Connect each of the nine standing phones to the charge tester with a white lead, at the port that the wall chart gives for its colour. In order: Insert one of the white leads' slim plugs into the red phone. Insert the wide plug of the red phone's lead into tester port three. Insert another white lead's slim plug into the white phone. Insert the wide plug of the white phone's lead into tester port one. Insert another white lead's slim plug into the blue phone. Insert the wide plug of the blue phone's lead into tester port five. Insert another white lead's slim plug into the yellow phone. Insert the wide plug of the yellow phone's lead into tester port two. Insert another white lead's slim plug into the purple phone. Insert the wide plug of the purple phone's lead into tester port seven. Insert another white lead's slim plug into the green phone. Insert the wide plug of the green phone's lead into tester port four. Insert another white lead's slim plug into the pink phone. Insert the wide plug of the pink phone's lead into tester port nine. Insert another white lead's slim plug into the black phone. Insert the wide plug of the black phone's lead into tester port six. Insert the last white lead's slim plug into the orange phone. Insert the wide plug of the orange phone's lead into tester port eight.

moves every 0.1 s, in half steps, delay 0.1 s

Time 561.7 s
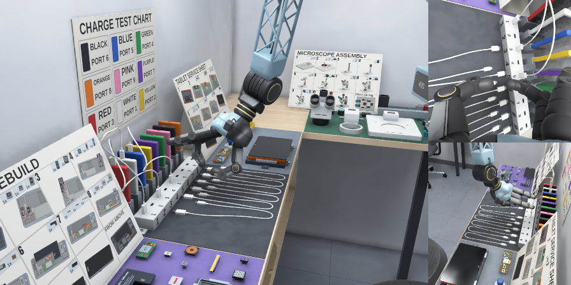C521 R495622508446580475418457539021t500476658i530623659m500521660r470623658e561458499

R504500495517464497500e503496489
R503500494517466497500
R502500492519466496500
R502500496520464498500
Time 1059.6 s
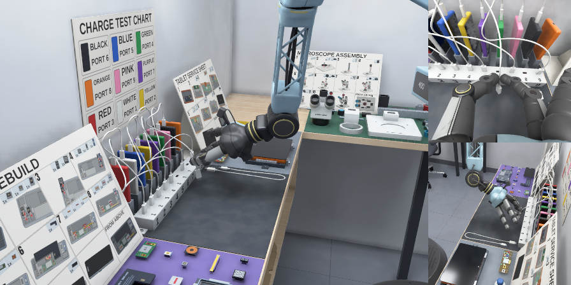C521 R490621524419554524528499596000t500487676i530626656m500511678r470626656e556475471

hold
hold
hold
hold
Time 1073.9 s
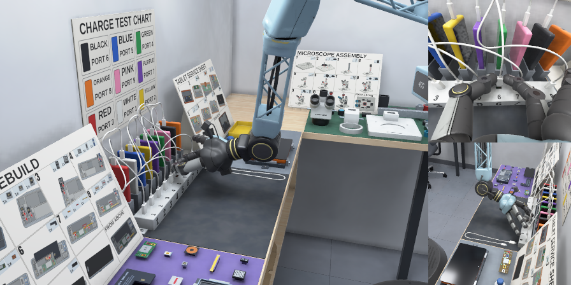C521 R475626527414539534535496594009t500484675i530626655m500516677r470626655e550490469

R502506499500490500500
R501506502
hold
hold
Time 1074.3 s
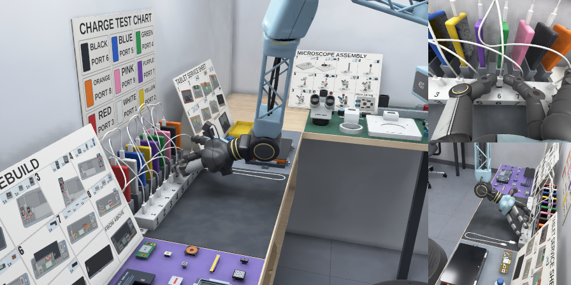C521 R475627527413539530531495595009t500484675i530626655m500516677r470626655e550491470

hold
hold
R503502501
R504504500
R501506502
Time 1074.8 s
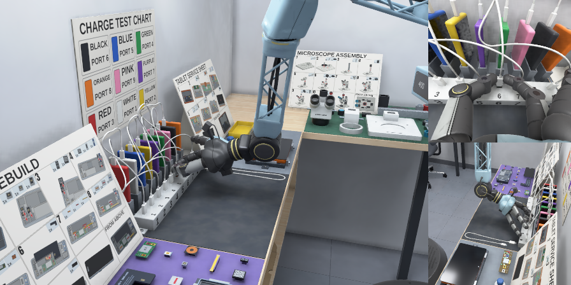C521 R475627527413539530531495595009t500484675i530626655m500516677r470626655e550491470

R498506501
R498506501
R498506501
hold
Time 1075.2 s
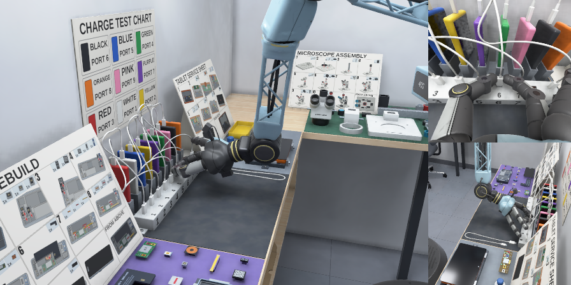C521 R475628527413539530531495595009t500484675i530626655m500516677r470626655e549492471

hold
hold
R500504500
hold
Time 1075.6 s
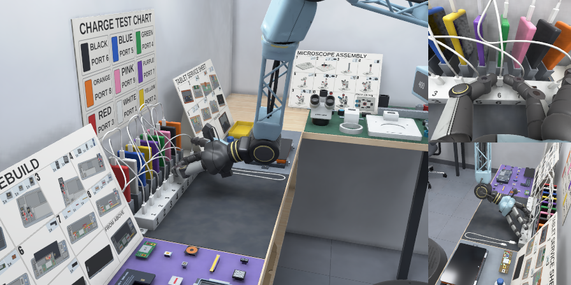C521 R475628527413539530531495595009t500484675i530626655m500516677r470626655e549492471

R499506503
R501508502
hold
R500508500
hold
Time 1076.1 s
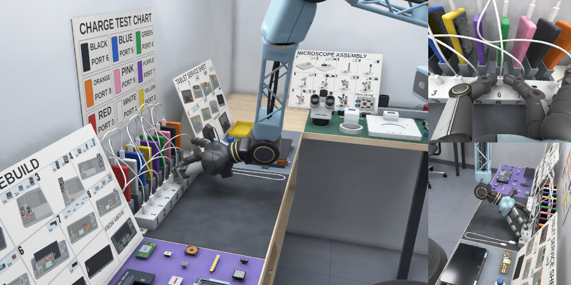C521 R475629527413539530531496595009t500484675i530626655m500516677r470626655e549493471

hold
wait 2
R500508500500500496500
R500512500499500494500
R500514500498500492500
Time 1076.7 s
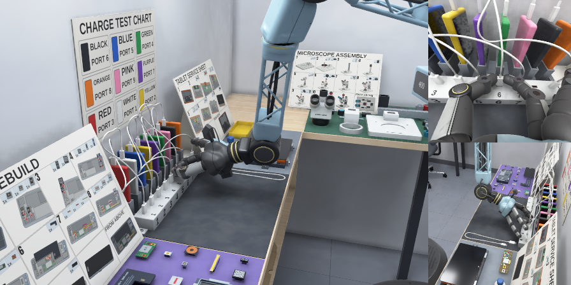C521 R475629527413540530531495595009t500484675i530626655m500516677r470626655e549493471

R501516502497500490500
R499514503497500490500
R500512500497500490500
hold
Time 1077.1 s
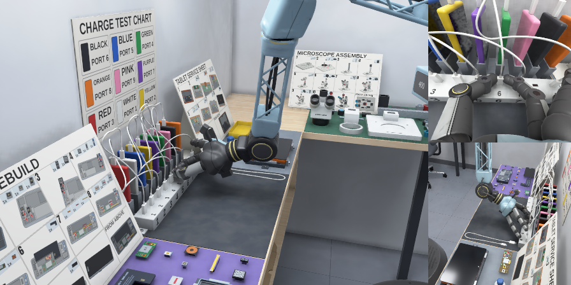C521 R475630527415544529530495595009t500484675i530626655m500516677r470626655e549491472

R500512500
hold
hold
R500506500
R500500500e503496494
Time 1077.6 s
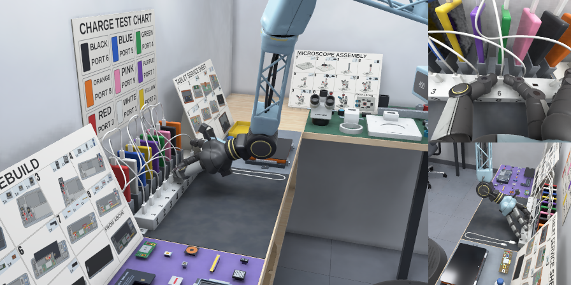C521 R475630527416546529530495595009t500484674i530626655m500516677r470626655e549489473

R500500500
R500500500
hold
hold
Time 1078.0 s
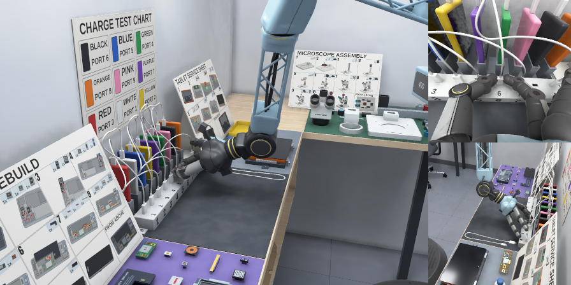C521 R475630527416547529530495595009t500484675i530626655m500516677r470626655e550489472

hold
Rt500496500m500503500r500500501
Rt500494500m500505500
Rt500494500m500506500
Rm500505500
Rt500499500
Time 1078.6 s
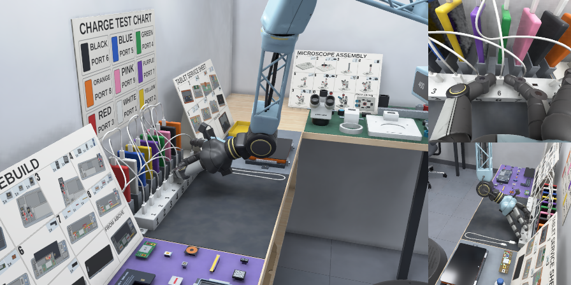C521 R475630527416547529530495595016t500480674i530626655m500519677r470626655e550489472

Rt500501500m500502501
Rt500504500m500500502
Rt500506501m500496502
Rm500494501
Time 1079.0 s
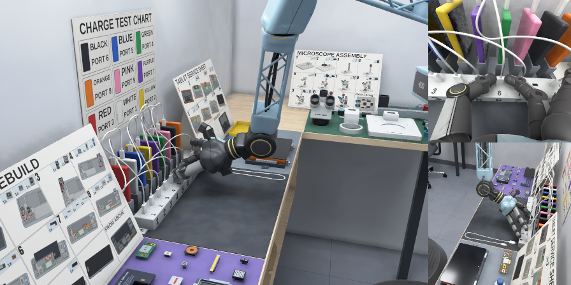C521 R475630527416547529530495595015t500482674i530626655m500520678r470626656e550489472

Rt500502500m500493500
Rm500492498
Rt500500498m500492496
Rt500500497m500496497
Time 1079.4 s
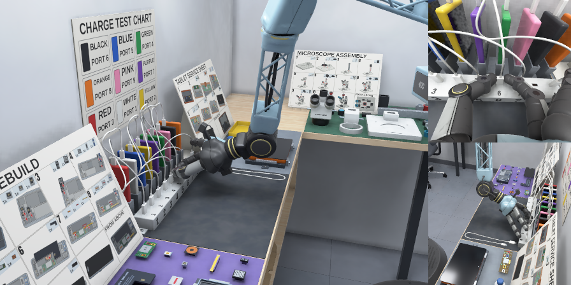C521 R475630527416547529530495595012t500482675i530626655m500518679r470626656e550489472

R503500498m500499498
R513498495t500502497m500501498
R527496491t500503498m500502498
R540494489
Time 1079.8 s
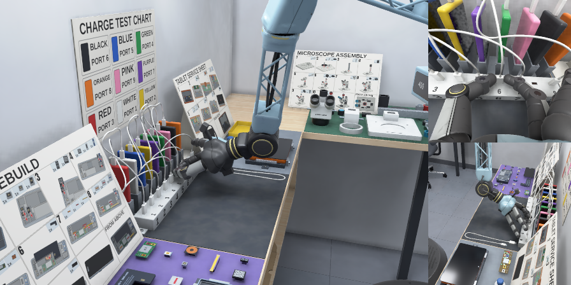C521 R477630526417547529530495595013t500482673i530626655m500518677r470626656e550488472

R549492486t500499503m500500501
R560490484t500497504e511488478
R551492485
R525496491t500498502
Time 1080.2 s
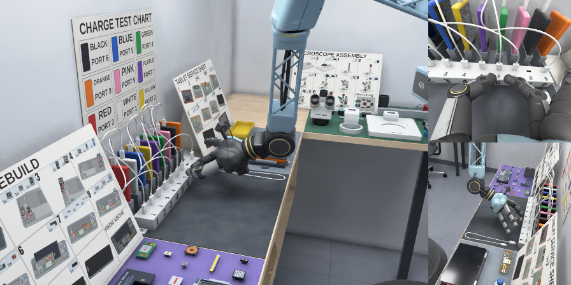C521 R488628523417547529530495595014t500481675i530626655m500519677r470626656e552486469

Rm500500501
Rt500499500
hold
hold
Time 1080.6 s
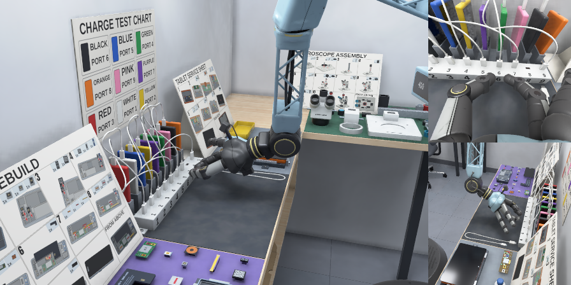C521 R490628523416547529530495595016t500480676i530626655m500519678r470626656e552485468

hold
Rt500496502m500503501
Rt500484505i500499501m500520505
Rt500457507m500545506r500499501
Rt500444503m500550503
Rt500445497i500499501m500547496
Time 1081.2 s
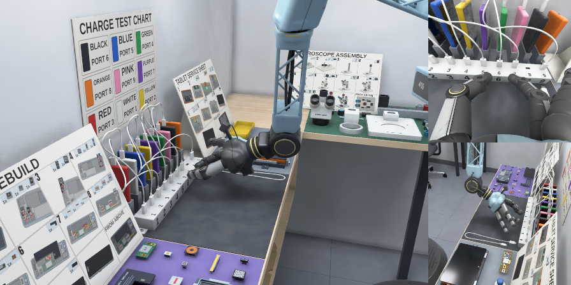C521 R490628523416547529530495595048t500465681i530626656m500537684r470626656e552485468

Rt500461493m500532494
Rt500480494m500521494
Rt500489496
Rt500493497
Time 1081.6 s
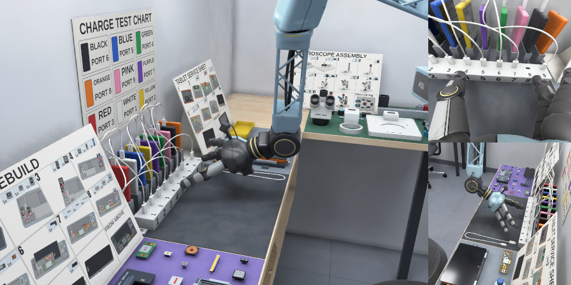C521 R490628523416547529530495595150t500412678i530625657m500586680r470625657e552485468

Rt500500498m500498499
Rt500506499m500493500
Rt500510499m500490500
Rt500510499m500490500
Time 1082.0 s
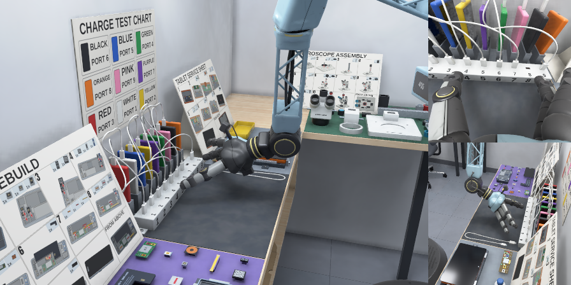C521 R490628523416547529530495595152t500411676i530625657m500586678r470625657e552485468

Rt500510500m500490500
Rt500508500m500490500
Rt500507500m500489500
Rt500506500m500488500
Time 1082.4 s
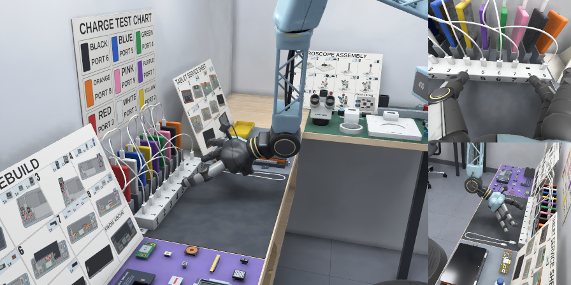C521 R490628523416547529530495595128t500423676i530625657m500573678r470625657e552485468

Rt500507500m500488500
Rt500507500m500489500
Rt500508500m500489500
Rt500508500m500489500
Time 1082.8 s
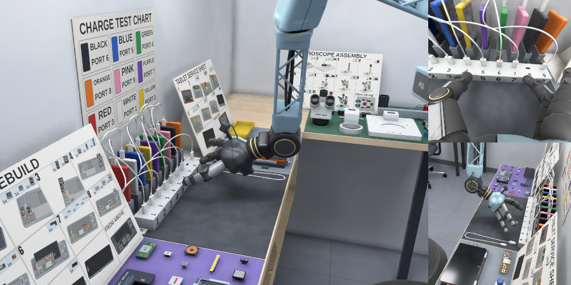C521 R490628523416547529530495595106t500430676i530625657m500559678r470625657e552485468

Rt500509500m500488497
Rt500509500m500488492
Rt500510499m500488487
Rt500510500m500489485
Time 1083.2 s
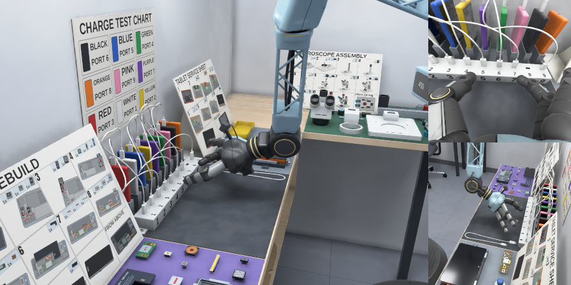C521 R490628523416547529530495595083t500439676i530625657m500545675r470625657e552485468

Rt500509500m500490490
Rt500509497m500490495
Rt500510491m500490498
Rt500511486m500494499
